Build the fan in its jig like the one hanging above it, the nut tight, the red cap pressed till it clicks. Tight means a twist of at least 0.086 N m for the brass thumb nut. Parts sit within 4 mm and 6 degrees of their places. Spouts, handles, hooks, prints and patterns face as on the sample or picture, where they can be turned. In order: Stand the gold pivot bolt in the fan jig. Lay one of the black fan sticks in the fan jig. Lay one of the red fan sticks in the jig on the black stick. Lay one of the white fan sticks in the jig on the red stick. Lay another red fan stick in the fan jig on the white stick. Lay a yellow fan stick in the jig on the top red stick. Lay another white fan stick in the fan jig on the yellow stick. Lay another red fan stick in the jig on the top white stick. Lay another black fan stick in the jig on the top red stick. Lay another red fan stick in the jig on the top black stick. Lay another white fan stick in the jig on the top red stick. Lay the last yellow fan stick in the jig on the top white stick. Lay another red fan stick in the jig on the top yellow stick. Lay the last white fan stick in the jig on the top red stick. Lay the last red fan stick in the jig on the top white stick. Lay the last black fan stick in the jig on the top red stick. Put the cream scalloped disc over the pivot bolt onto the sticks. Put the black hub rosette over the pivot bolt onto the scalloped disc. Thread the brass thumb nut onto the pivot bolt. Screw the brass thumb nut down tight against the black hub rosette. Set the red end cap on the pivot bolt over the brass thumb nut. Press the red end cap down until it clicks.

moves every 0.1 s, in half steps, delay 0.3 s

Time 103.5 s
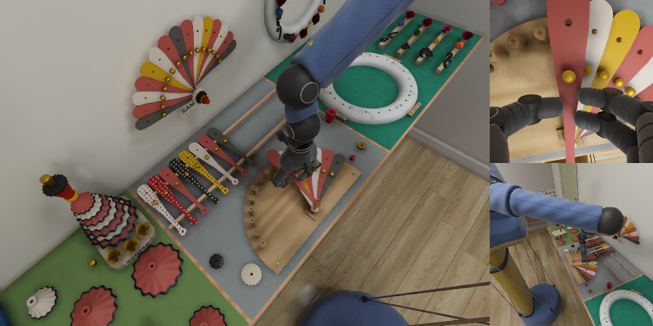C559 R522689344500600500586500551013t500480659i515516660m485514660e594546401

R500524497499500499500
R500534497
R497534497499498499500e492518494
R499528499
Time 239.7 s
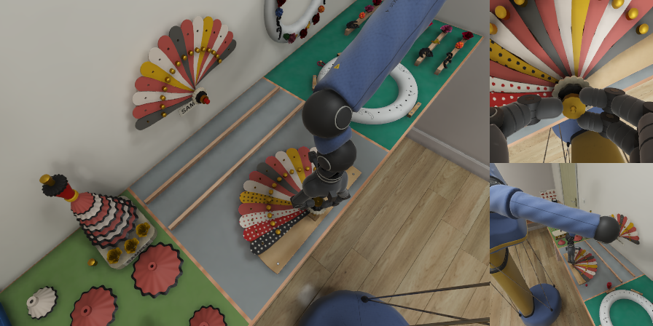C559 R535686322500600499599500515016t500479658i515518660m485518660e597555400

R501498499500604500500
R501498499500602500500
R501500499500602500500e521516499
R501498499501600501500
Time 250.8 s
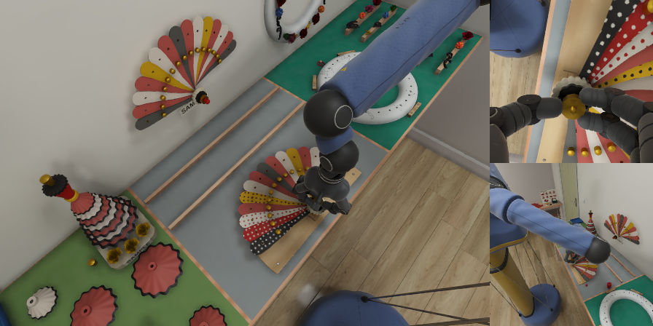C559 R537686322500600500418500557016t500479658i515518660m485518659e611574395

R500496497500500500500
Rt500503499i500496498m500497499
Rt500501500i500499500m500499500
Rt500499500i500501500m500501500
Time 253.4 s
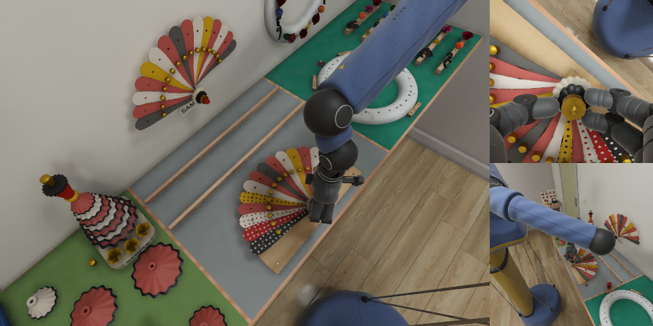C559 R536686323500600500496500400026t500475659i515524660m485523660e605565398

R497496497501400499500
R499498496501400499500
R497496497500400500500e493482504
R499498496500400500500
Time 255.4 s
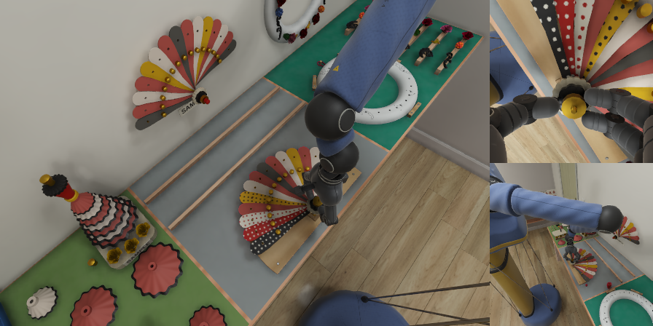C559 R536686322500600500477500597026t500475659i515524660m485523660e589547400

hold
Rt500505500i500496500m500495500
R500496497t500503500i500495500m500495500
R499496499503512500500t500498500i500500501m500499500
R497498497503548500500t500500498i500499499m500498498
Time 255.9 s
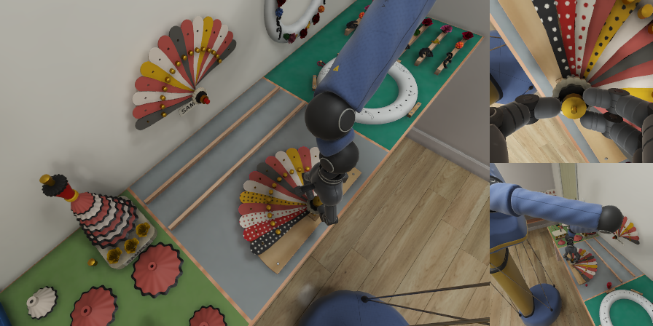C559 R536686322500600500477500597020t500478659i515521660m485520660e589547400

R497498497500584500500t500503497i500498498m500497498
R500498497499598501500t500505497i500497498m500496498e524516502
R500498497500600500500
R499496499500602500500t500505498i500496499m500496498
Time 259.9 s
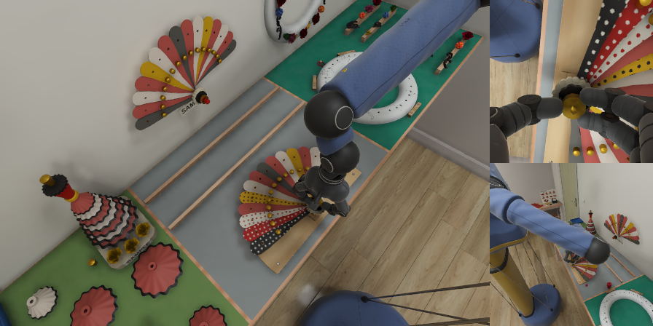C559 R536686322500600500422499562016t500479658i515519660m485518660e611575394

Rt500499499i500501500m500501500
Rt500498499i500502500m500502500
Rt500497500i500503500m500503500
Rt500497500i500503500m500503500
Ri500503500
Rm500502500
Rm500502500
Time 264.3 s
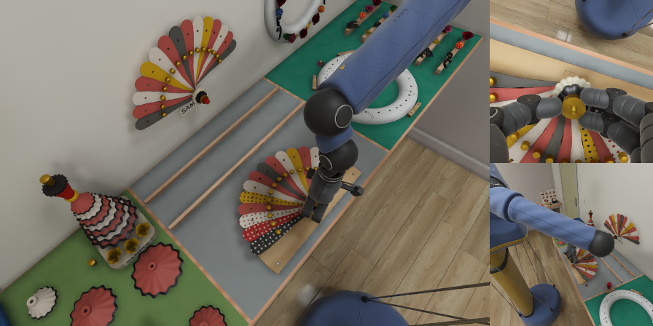C559 R536686323500600500447500415018t500479659i515520660m485519660e607567397

R501498496500548500500e508502500
R501496496500574500500
R501496496500592500500
R501498496500598500500
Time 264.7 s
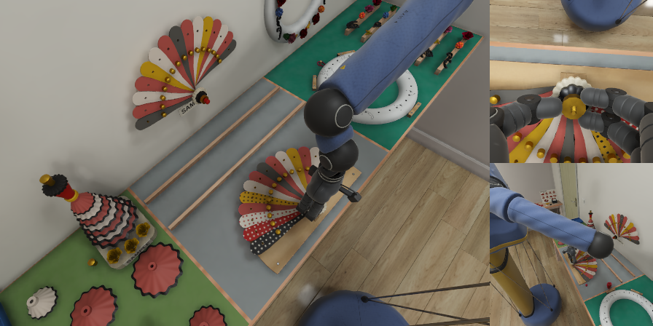C559 R536686323500600500428500431018t500479659i515519660m485519660e608568397

R500498497501598501500e514510497
R501496496501598501500
R499496496500598500500
R499498496500598500500
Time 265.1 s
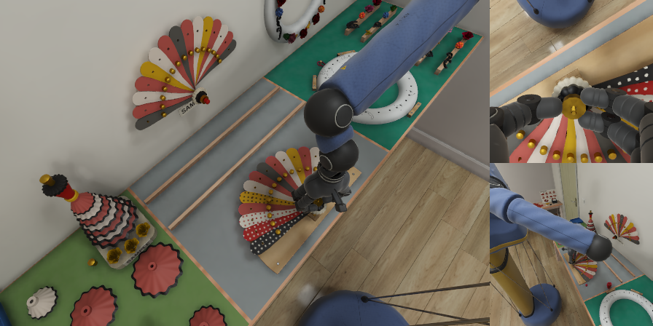C559 R537687322500600499401500489018t500479659i515519660m485519660e610571396

R499498496500586500500e511508497
R501498496500550500500
hold
R500496497501502501500
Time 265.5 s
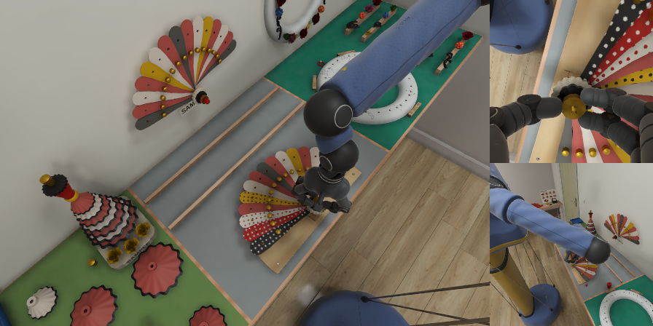C559 R536687322500600499417500556018t500479659i515519660m485519660e611574395

hold
hold
hold
hold
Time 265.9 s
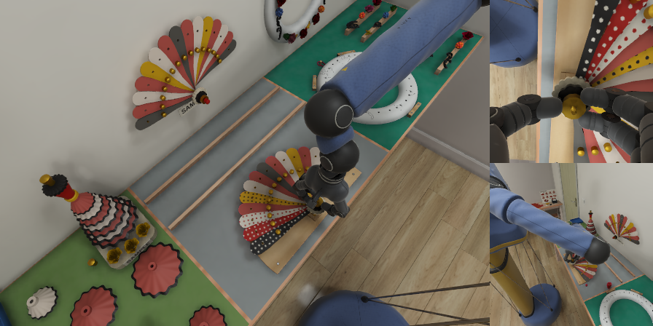C559 R536686322500600500426500567018t500479659i515520660m485519660e611574395

hold
hold
Rt500503499i500497499m500497499
Rt500501500i500499500m500499500
Rt500499500i500501500m500501500
R500496497t500497500i500503500m500503500
Rt500497500i500503500m500503500
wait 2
Rm500501500
R501498499500488500500
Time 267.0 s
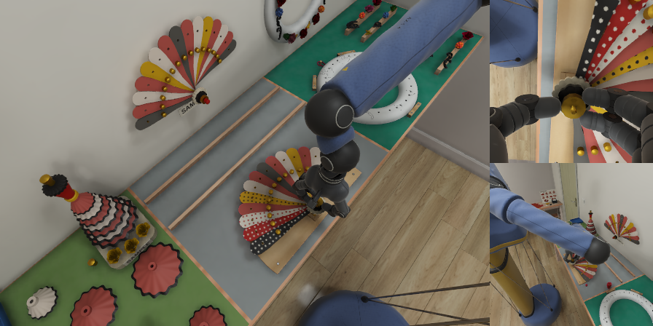C559 R536686322499600500426500567023t500476659i515522660m485522660e611574395

R501498499500452500500
R501498499501418499500
R500496497501400499500e493482507
R499496499501398499500
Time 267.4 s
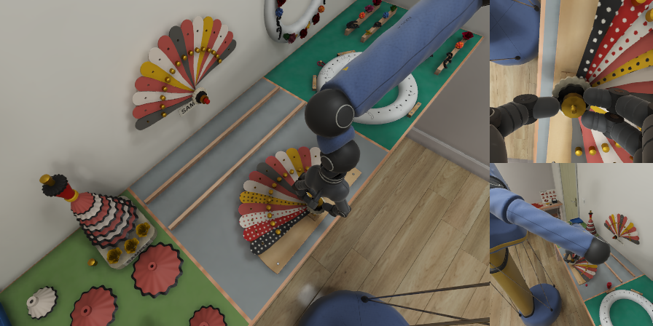C559 R537686322499600500421500561025t500475659i515523660m485523661e612574395

R500498500499400499500
R500498500499400499500e499484507
R500496500500398500500
R499496499500398500500
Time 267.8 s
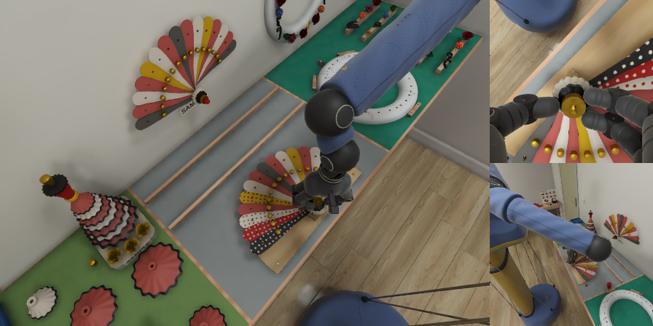C559 R537686322500600500400500495026t500475659i515523660m485523661e610571396

R499498499501398499500e491482506
R497498500501398499500
R497498497501400499500
R497498497500400500500e494484506
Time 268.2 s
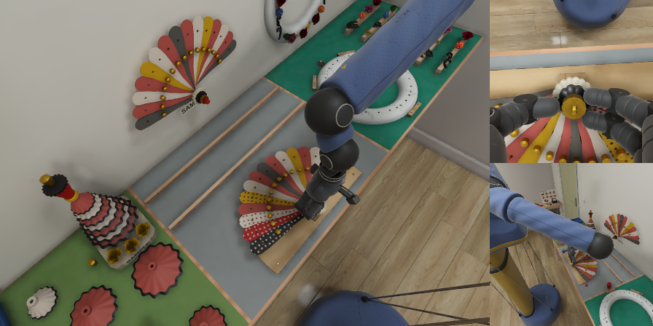C559 R537686323500600499429500430026t500475659i515523660m485523661e608569397

R497496497500398500500
R500496497500398500500
R499498496500400500500e493482504
R499498496501400499500
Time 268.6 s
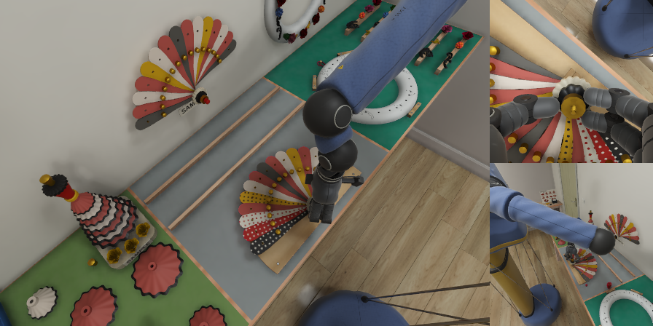C559 R536686323500600500495500400026t500475659i515523660m485523661e605565398

R497496497501400499500
R500498497500424500500
R499498499500462500500
R500498497
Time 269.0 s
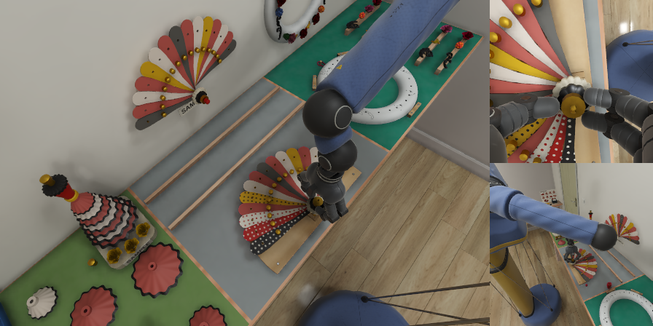C559 R536686323500600500562500422026t500475659i515523660m485523661e602562398

hold
Rt500502500i500499500m500498500
Rt500506500i500495500m500494500
R500496497
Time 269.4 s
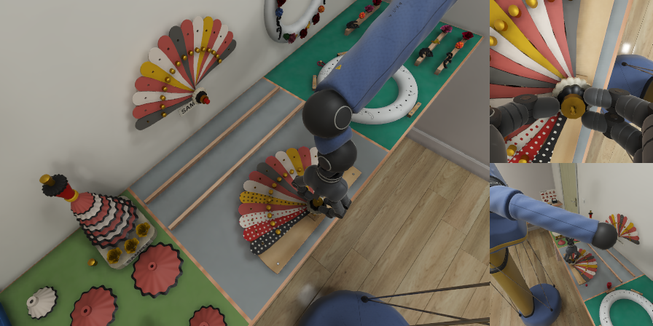C559 R536686323500600500580500440026t500475659i515523660m485523661e601561399

Ri500495499m500494499
Rt500500499i500499499m500498499
R500498497500526500500t500504496i500497497m500496497
R501498499499564501500t500507495i500494497m500494496e521506502
R501496499499592501500t500508495i500494497
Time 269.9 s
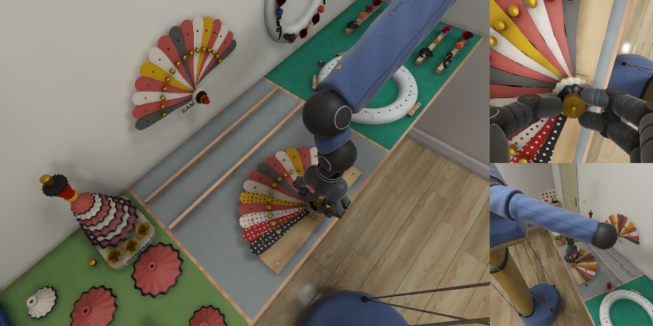C559 R536686323500600500580500440018t500479660i515520661m485519661e601561399

R501496499501600501500t500508496i500494498m500493497
R503496497500600500500i500494498e517514497
R503496497500600500500
R503496497500596500500m500493497
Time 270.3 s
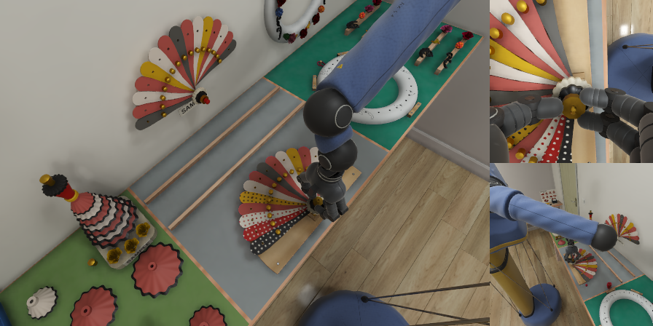C559 R536686323500600499552500414016t500479658i515518659m485518660e603562399

R503498497500586500500t500508496
R501498496500578500500e513508499
R500498497501574501500
R500496497501572501500e503496500
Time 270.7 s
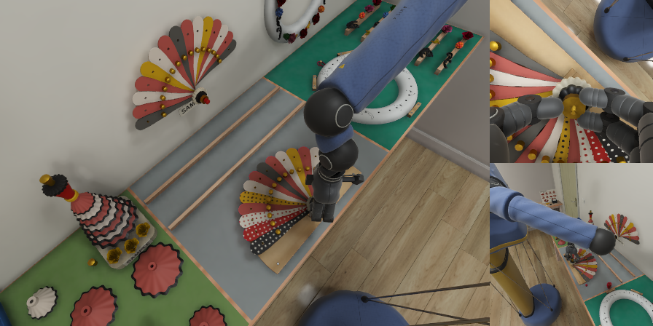C559 R536686323500600500483500401016t500480658i515518660m485518660e606566398

R501496496500572500500e493478507
R500498497500562500500
R500498497500536500500m500490495
hold
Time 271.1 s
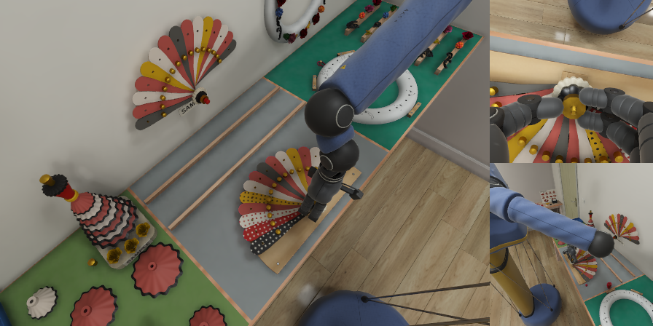C559 R537686323500600500434500425016t500479658i515518659m485519660e607567397

Ri500499500m500488495
hold
Rt500505498m500493497
Rt500501500i500500499m500499500
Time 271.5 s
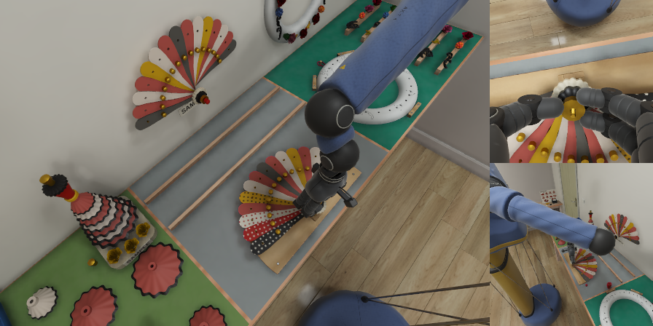C559 R537686323500600500416500446015t500480658i515515659m485521661e606565398

Rt500499500i500501500m500501500
Rt500497500i500503500m500502500
Ri500503500m500502500
hold
hold
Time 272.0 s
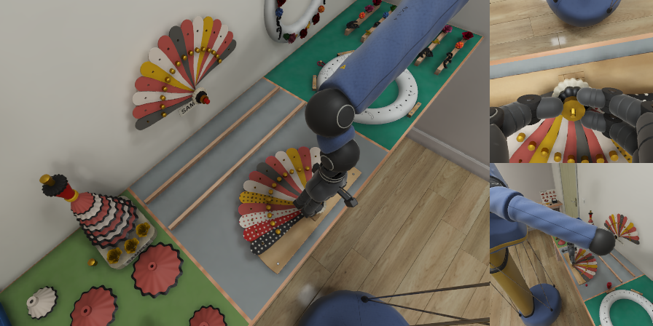C559 R537686323500600500416500446018t500479659i515516659m485523661e606565398

hold
hold
hold
R500492497
R500480497
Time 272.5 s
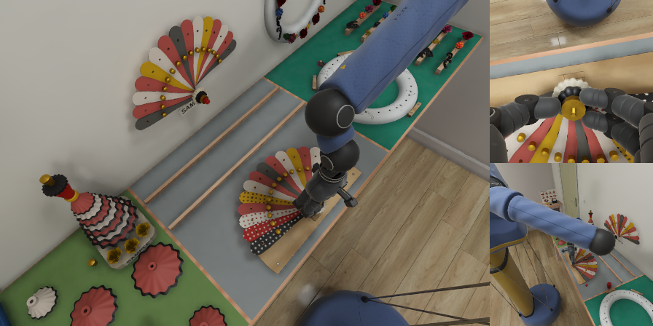C559 R537686323500600500416500446022t500477658i515518659m485524661e606565398

R500460500e501472510
R503434503500496500500m500499500e504454516
R514426514500484500500i500503500e514434520
R535446538501460499500m500499499e541418527
R552474561501440499500i500503501m500499499e578430525
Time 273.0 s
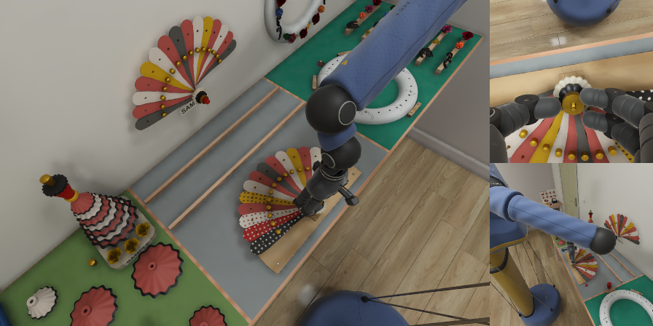C559 R537682323500600500416500446022t500477658i515519659m485524661e605563399

R560490572500432497500e609454519
R563496573499430499500e616464509
R560496572500428500500i500501500
R559496571501428499500
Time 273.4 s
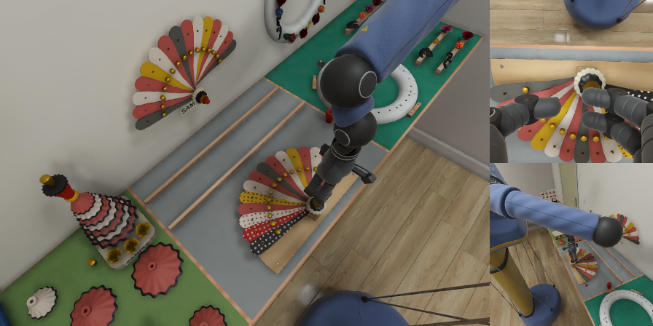C559 R543672331500600501432500426023t500476658i515521659m485523661e613548403

R558498570501430499500e616484492
R558498570501432499500e612484488
R560498570501432499500e605476486
R560500570501430499500e593474484
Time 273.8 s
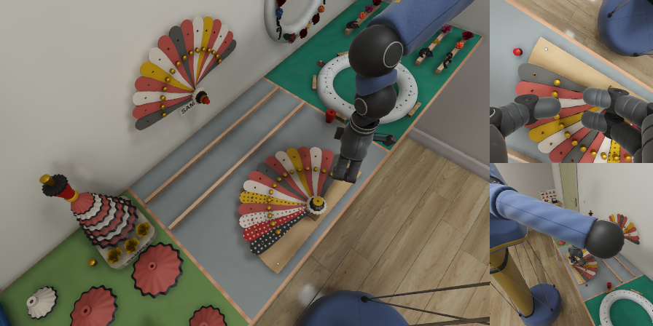C559 R556671346500600500477500403024t500476658i515522660m485523660e635541404

R559512568500432500500e588478481
R552528561500438500500
R535554541501456499500
R520574523503476500500
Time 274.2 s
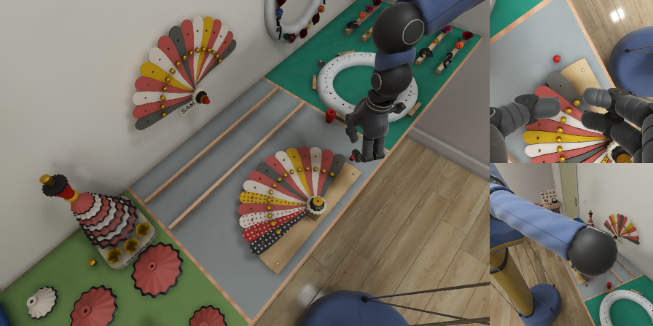C559 R569672361500600500526500404024t500476658i515522660m485523660e656537401

R507582507501490501500
R503574500
R500554497
R501534496e489514500
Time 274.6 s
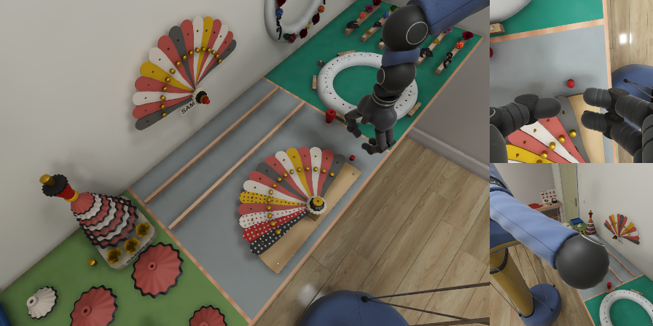C559 R576682371500600500556500417024t500476658i515522660m485523660e664539399

R501514496
hold
hold
hold
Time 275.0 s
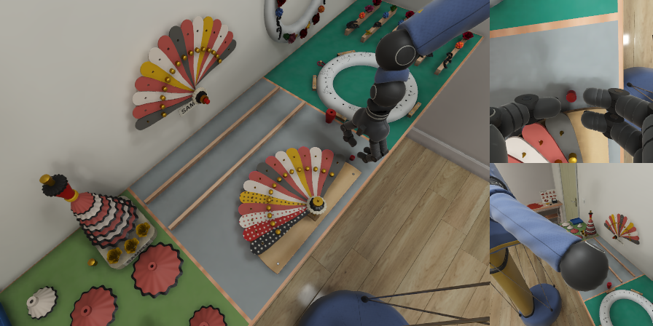C559 R577695371500600500557500418024t500476658i515522660m485523660e661544399

hold
R497508497501500499500
R496520496
R496530496
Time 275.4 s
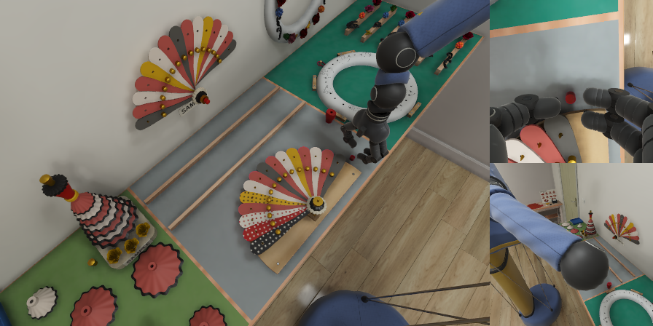C559 R577696371500600500557500418024t500476658i515522660m485523660e661544399

R497532494
R500526497
R500520497
R501510496
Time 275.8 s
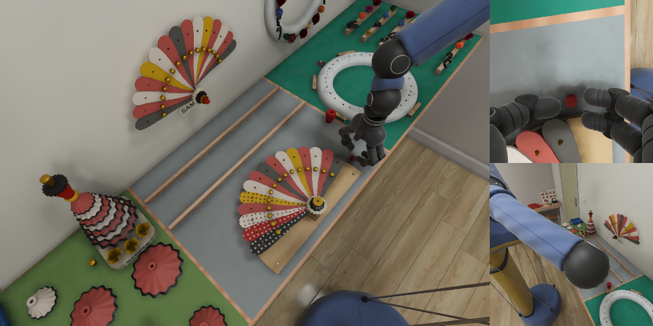C559 R576701371500600500557500418024t500476658i515522660m485523660e658547399

hold
hold
hold
Rt500505500i500495500m500495500
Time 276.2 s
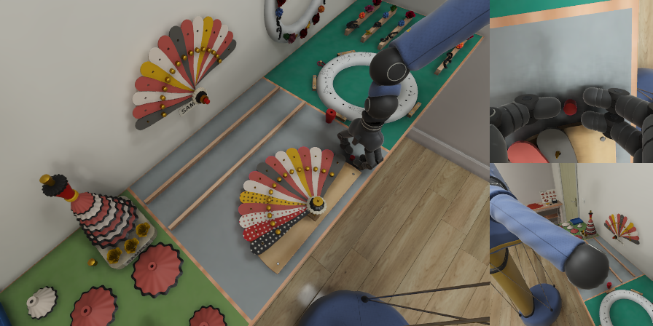C559 R576705371500600500557500418024t500476658i515522660m485523660e656550399

hold
Rm500495500
Rt500503500i500495500m500495500
Rt500503500i500495500m500495500
Ri500495500m500495500
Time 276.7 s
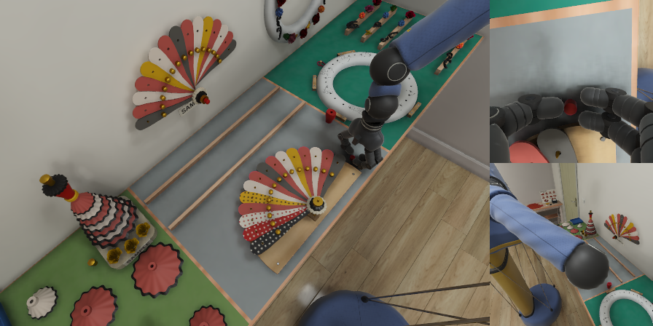C559 R576705371500600500557500418016t500480658i515519660m485519660e657550399

Rt500503500i500495500m500495500
Rt500499500i500495500m500499500
Ri500495500
Rt500500499i500498500m500498499
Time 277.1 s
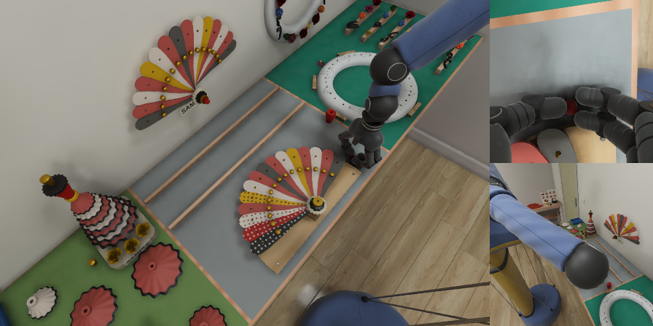C559 R576705371500600500557500418008t500483659i515513660m485514661e657550399

Rt500503499i500500499m500497498
Ri500500499
hold
Rt500503499m500496499
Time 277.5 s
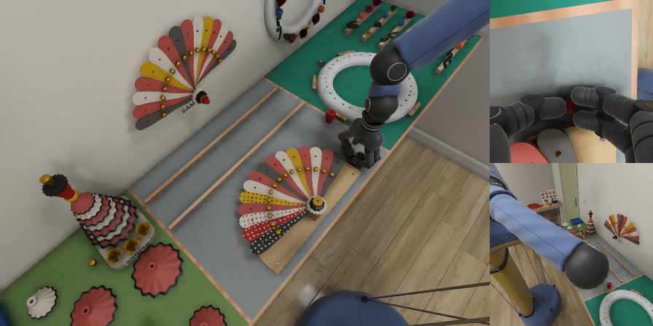C559 R576705371500600500557500418006t500483658i515509660m485513661e657550399

Rm500496498
hold
hold
R499484499
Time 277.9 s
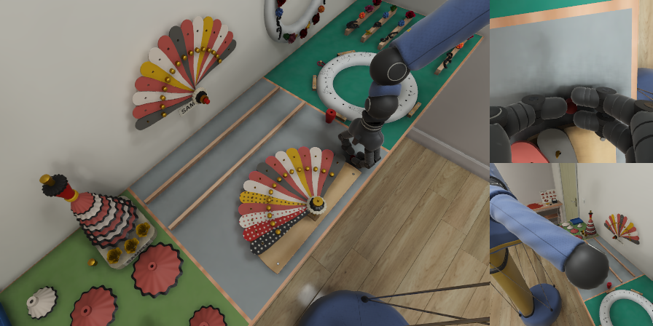C559 R576705371500600500557500418005t500483659i515509659m485514661e657550399

R499468499
R500444497
R501424496e525464500
R500406497e527452502
R494402491e520452503
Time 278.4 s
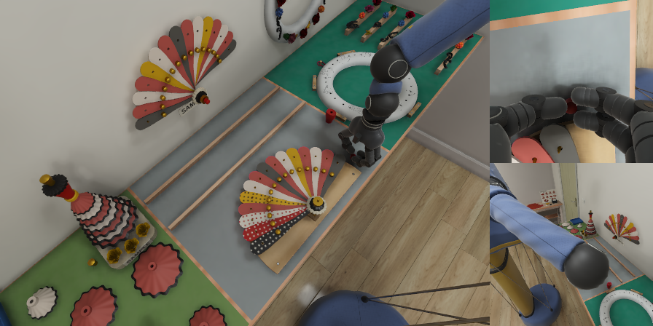C559 R576702371500600500557500418005t500483659i515509659m485514661e658548399

R479410473
R461424452
R442452430
R430480418
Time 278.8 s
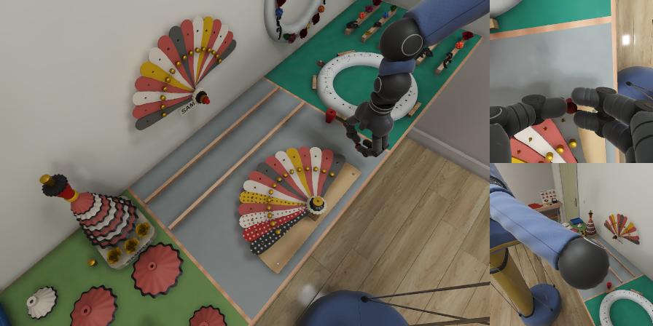C559 R576684371500600501557501418005t500483659i515509659m485514661e663539399

R424496409500500500500e391526518
R423498408e381524513
R424496409
R426496408500500500500
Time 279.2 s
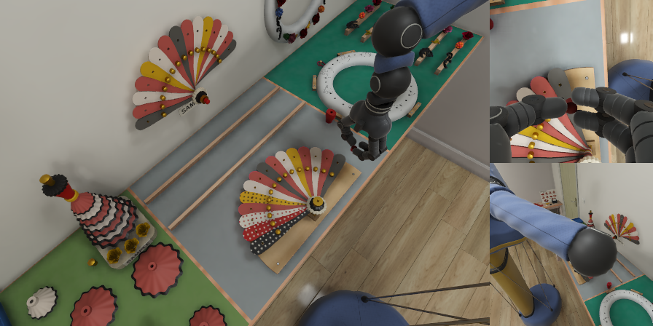C559 R565674358500600501557501418005t500483659i515509659m485514661e651539402

R427498409501500501500
R427500409e376530488
R431500416e377522481
R440502428
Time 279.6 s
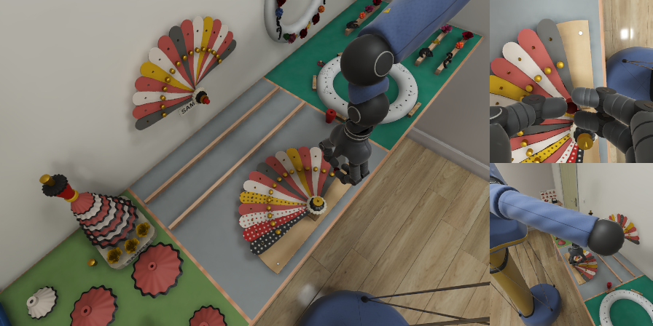C559 R549674340500600501557501418005t500483659i515509659m485514661e624545404

R456510447501500501500
R478514469
R493508487
hold
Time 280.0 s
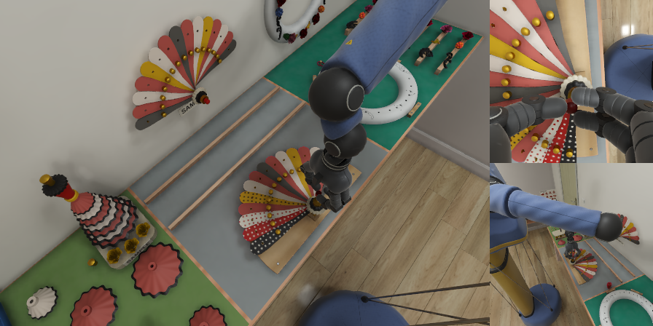C559 R535675323499600502557502418005t500483659i515509659m485514661e598551401

hold
hold
R508500503
R517500509
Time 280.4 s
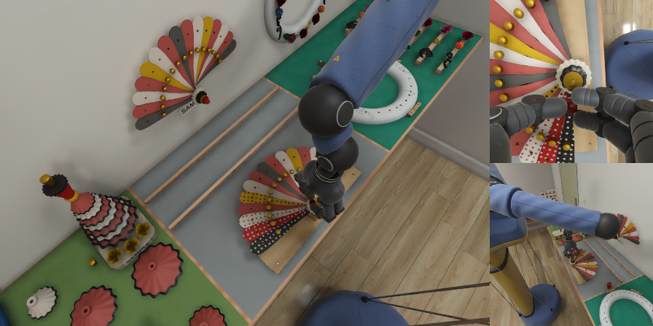C559 R532677320499600502557503418005t500483659i515509659m485514661e592554399

R524500513
R523500511
R517502509
R508502503
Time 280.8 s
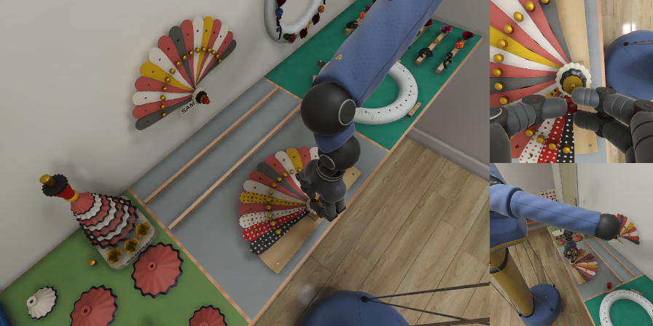C559 R533677321499600502557503418005t500483659i515509659m485514661e595554400

R503506500
R500510497
R500508497
hold
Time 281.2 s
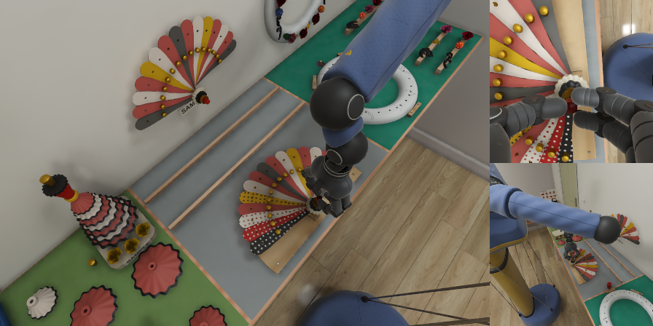C559 R537678323499600502557503418005t500483659i515509659m485514661e600553401

hold
hold
R500502497
R500506497
